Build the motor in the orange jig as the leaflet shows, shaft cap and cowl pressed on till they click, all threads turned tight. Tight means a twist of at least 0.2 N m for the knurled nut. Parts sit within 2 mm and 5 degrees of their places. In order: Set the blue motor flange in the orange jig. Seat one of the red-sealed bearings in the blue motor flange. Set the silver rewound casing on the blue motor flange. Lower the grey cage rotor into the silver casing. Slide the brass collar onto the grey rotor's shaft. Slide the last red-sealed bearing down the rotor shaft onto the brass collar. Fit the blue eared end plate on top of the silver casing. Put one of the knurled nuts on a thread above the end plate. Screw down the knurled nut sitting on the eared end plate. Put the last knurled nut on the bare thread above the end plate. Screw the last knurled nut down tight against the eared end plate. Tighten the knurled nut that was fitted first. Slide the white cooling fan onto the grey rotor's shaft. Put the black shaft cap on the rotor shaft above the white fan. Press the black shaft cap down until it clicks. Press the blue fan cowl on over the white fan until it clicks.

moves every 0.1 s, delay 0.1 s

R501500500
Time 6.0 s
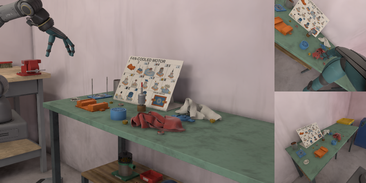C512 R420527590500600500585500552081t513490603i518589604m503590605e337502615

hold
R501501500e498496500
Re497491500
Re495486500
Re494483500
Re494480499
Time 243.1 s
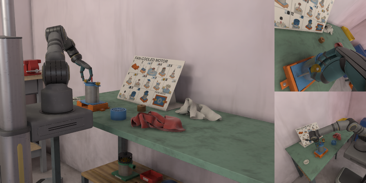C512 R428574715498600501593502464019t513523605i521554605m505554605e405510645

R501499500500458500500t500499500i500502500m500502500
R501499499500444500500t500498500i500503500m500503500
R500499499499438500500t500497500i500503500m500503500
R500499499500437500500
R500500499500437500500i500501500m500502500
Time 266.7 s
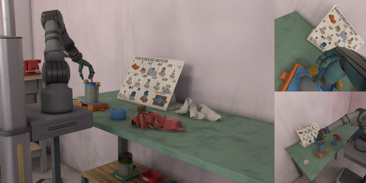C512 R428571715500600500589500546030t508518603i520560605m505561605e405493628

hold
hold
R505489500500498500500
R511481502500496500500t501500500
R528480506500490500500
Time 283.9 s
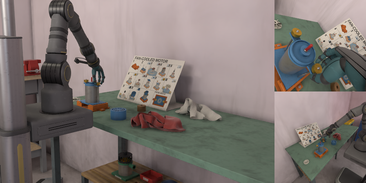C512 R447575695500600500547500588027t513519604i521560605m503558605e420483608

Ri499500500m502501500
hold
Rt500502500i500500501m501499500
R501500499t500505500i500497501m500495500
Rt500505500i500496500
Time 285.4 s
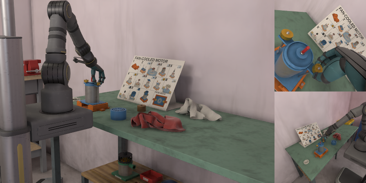C512 R447575695499600500573501568016t509525604i520553605m505554605e417484610

R502499499501530500500t509528488i497487495m500485493
Rt512528488m499484493
R501499500500507500500i497487495
Rt513528488m499487494
R500499500500501500500
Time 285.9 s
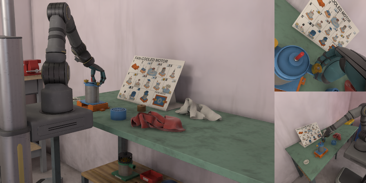C512 R447575695499600500591501542014t507526604i520553605m505552605e415486615

Rt514528487
hold
hold
R501499501500497500500t509518494i498491497m500493497
R501499501500495500500t501503500i500498500m500499500
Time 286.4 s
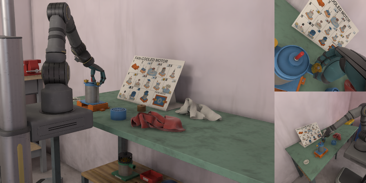C512 R447575694500600500591500541015t508526604i521554605m505552605e415486615

R501495501500495500500t499499500i500501500m500501500
R501491500t500499500i500501500m500501500
R500489500t500499499i500502499m500502499
R500489500t501499500i500503500m500502500
R501492500t502494500i500506500m500506500
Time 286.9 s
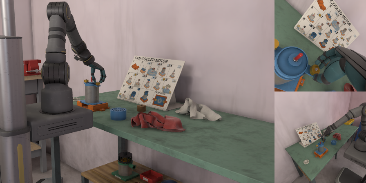C512 R447572695500600500589500546020t507523604i521556605m505555605e415485614

Rt504495500i499504500
Rt504496500
hold
hold
hold
R500490501t501494500i500507500m501507500
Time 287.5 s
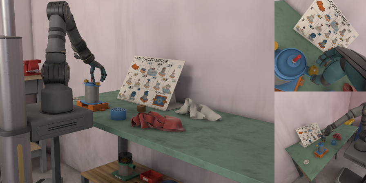C512 R447571695500600500589500546030t512518604i520560605m505560605e416485613

R498480504500499501500t501488500i500512500m501512500
R490472514500495501500t501484500i500516500m500516500
R481473526500490500500t500485500i500515500m500515500
R472484539500486500500
R466498547500483500500
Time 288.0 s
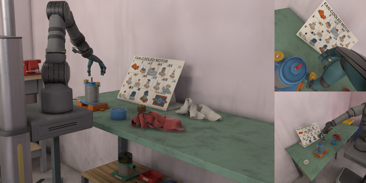C512 R443562701499600500585501552066t513501604i520579605m505579605e415484612

R464508550500482500500
R463512551500481500500
R463513551500481500500
R463514551501482501500
R464515551501482501500
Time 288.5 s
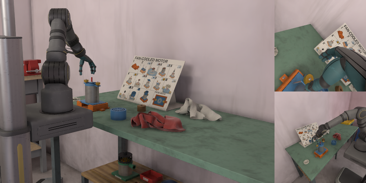C512 R427566722500600499568501573071t512498604i520581605m505582605e413491626

R465518550501482501500
R466524548501483501500
R468531544501484500500
R473541538501486500500
R478549531501488500500
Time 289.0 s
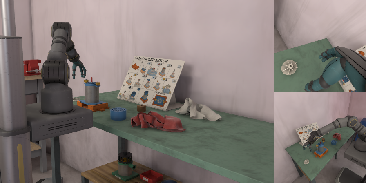C512 R412575743500600499548501588071t512498604i520581605m505582605e412506642

R485555522501492501500
R491555513501495501500
R496547506501497500500
R499535502
R500520501
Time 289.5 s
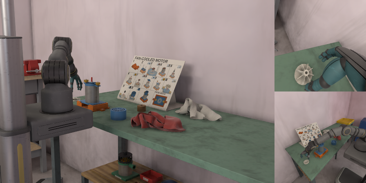C512 R407597751500600499539501592071t512498604i520581605m505582605e410523652

hold
hold
R501500499
hold
hold
R500506499
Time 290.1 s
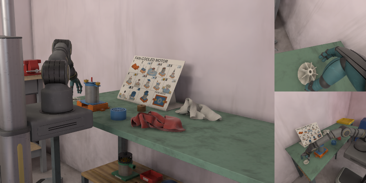C512 R406601751500600499539501592071t512498604i520581605m505582605e409526653

R500512498
R500517498
R500518499
R500516499
R500513500
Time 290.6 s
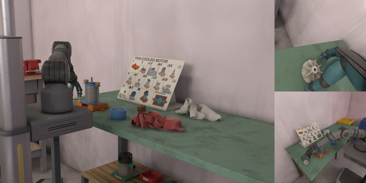C512 R406607751500600499539501592071t512498604i520581605m505582605e409528654

hold
R501503499
hold
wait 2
Rt500507500i500494500m500495500
hold
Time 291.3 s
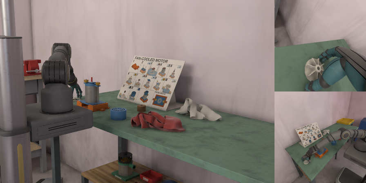C512 R406609751500600500539500592071t512498604i520581605m506582605e408530654

Rt500507500i500494500m500495500
Rt500507500i500494500m500495500
Rt500506500i500494500m500495500
Rt500506500i500494500m500495500
Rt500505500i500495500m500495500
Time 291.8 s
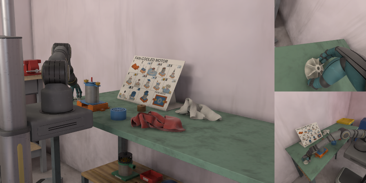C512 R406609751500600500539500592052t512508604i520572605m505575605e408530654

Rt500505500i500495500m500495500
Ri500495500m500495500
Rt500499500i500498500m500501500
Rt501507500i500497500m500497500
Rt501515498i500494499m500494499
Rt502521497i499491499m500491498
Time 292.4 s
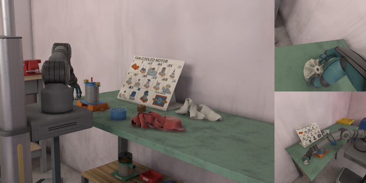C512 R406609751500600500539501592045t512511604i520567605m506570605e408530654

hold
hold
hold
R501489500
R501476500e506487497
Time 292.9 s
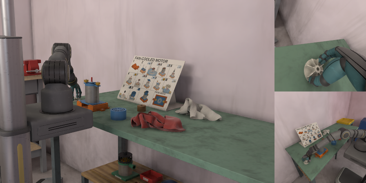C512 R406609751500600499539501592043t513512605i520566605m506569605e408530654

R502458499
R505445497500501501500
R511437493500502501500
R518436489500504500500
R529441483500506500500
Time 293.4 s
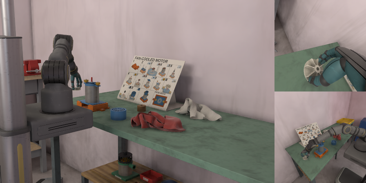C512 R408589750499600500540501592043t513512605i520566605m506569605e411520651

R538449477500509500500
R546460470499511500500
R549468464499513500500
R546473457500514500500
R540474451500515500500
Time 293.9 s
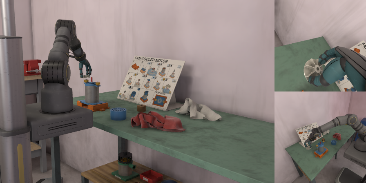C512 R425571738499600500553501585043t513512605i520566605m506569605e417503640

R532474444500514500500
R524476440499514500500
R519481439499514499500
R514488442499513499500
R510501458499509500500
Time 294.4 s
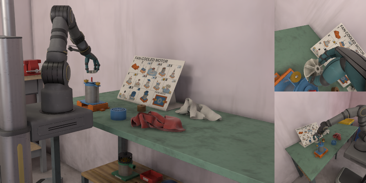C512 R437561714499600501570500572043t513512605i520566605m506569605e417488621

R505513476
R502514491
R501509497
hold
hold
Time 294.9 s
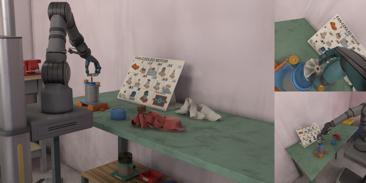C512 R438564706499600500574501568043t513512605i520566605m506569605e416485614

hold
R500501499501500501500
R500503498
R500505498
R501507499
R501507499
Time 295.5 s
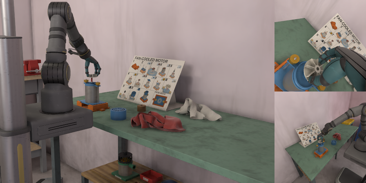C512 R438565705498600501574501568043t513512605i520566605m506569605e416485614

R501507499
R501506499
R501506500500501501500
hold
hold
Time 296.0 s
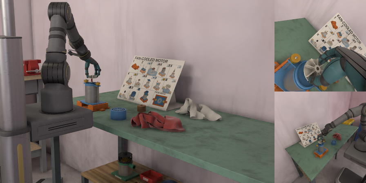C512 R438567705498600501574501567043t513512605i519566605m506569605e416485615

R501504499500500500500
hold
hold
hold
R501507500
R501511500
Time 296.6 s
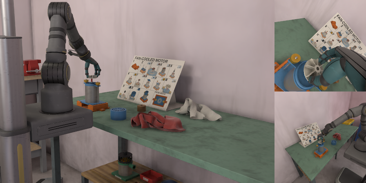C512 R438567705498600502574500567043t513512605i519566605m506569605e416485614

R501514500
R501516500
R501516500
R501516499
R501516499
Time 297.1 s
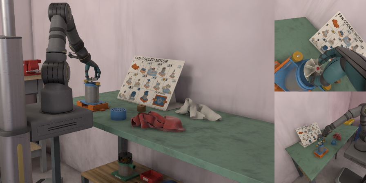C512 R438571705498600502574500567043t513512605i519566605m506569605e416486616

R501515499
R501512500
hold
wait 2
R501506500t501516497i500494499m499493499
R501501499t500505500i500502501m499500500
